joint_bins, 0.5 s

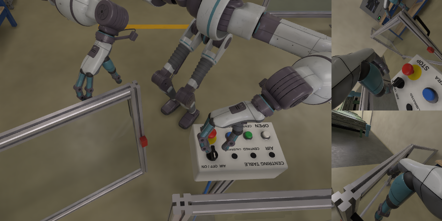R joints 132 29 -82 121 -123 89 -85, 679 86 977, 9 18 -98, 100 -2 9, 119, tips 21 -14 152, 30 129 154, 6 130 155. L joints -47 78 101 120 103 -57 -36, 588 520 996, 35 16 -92, -67 74 -13, 36, tips 22 -29 153, 30 -86 155, 6 -86 154. Torso joints 269. Camera 928 589 1613, -44 -36 -83, -67 74 3

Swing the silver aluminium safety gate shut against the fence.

129 79 122 73 122 122 124 255 128 128 128 128 128 127 128 128 128 128 128 128 128 128 128 128 78 128 128 128 128 128 128 128 128 128 129
